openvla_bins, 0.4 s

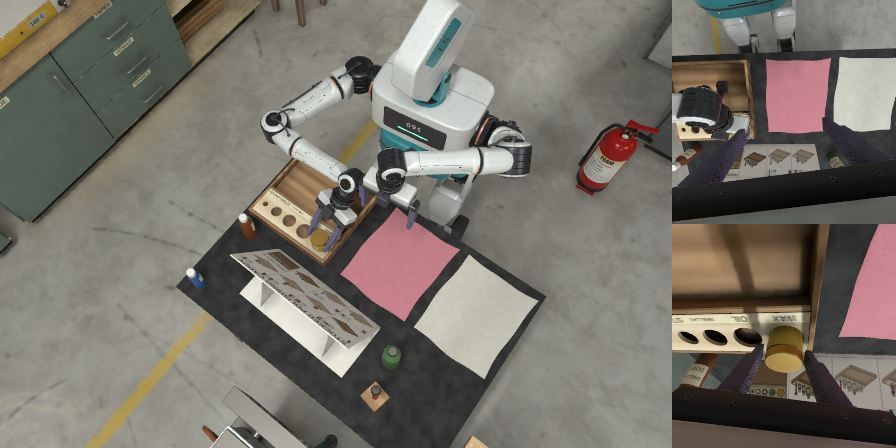R -54 50 1760, -38 68 63, 65 68 -34, 68. L 139 -32 1507, 5 41 91, 86 46 -25, 128. Base. Camera 1698, -5 -41 -91

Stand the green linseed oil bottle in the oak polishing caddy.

137 106 108 128 128 129 136 135 172 129 110 119 139 169 128 128 128
